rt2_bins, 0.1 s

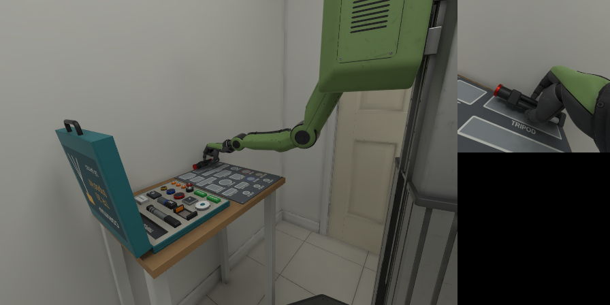R 672 -209 838, 52 7 -85, 84 -20 50, 15, tips 15 24 124, 16 64 125, 7 44 63, -11 42 56. Base. Camera 50 584 1159, 51 -82 -27, -86 -51 -6

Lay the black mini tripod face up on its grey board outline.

0 128 128 127 128 127 128 254 128 128 128 128 128 128 128 128 128 128 128 128 128 128 128
